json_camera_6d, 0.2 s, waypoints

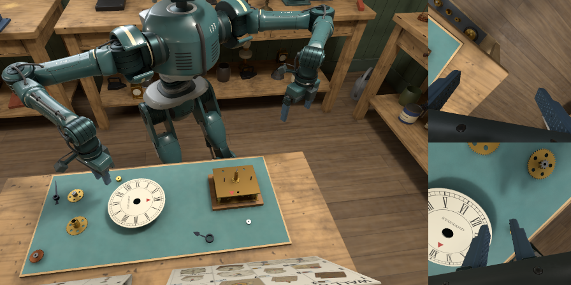R -350 112 882, -1 68 73, -85 -40 35, 30. L 288 -111 985, -1 68 73, 81 -42 41, 110. Base. Camera 1632, 1 -68 -73
{"right": {"position": [-0.350, 0.112, 0.882], "rotation": [-0.532, 0.617, -0.580, -0.847, -0.397, 0.354], "gripper": 0.030}, "left": {"position": [0.288, -0.111, 0.985], "rotation": [-0.584, -0.596, 0.552, 0.812, -0.420, 0.406], "gripper": 0.110}, "base": [0.000, 0.000, 0.000]}

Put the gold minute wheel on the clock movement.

{"right": {"position": [-0.445, 0.133, 0.897], "rotation": [-0.618, 0.571, -0.541, -0.786, -0.465, 0.407], "gripper": 0.030}, "left": {"position": [0.288, -0.110, 0.985], "rotation": [-0.583, -0.596, 0.552, 0.812, -0.420, 0.405], "gripper": 0.110}, "base": [0.000, 0.000, 0.000]}
